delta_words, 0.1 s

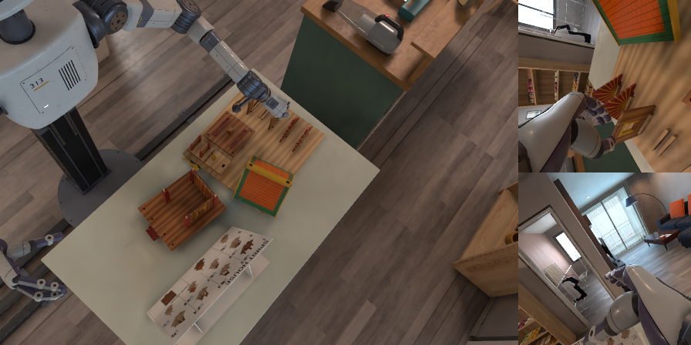R -298 962 160, 94 30 18, 23 -14 -96, 96, tips 15 -12 123, 21 106 124, 4 106 125, -13 107 122, -28 104 102. L 268 1452 851, 35 80 48, -71 -11 69, 26, tips 15 -26 124, 23 -67 126, 6 -68 125, -10 -40 66, -22 -39 60. Base. Camera 1581, 12 92 37, 99 -13 0

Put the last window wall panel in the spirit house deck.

R right 0 L down 2 close 1t500500500m500500500r500501500l500500500 B500500500
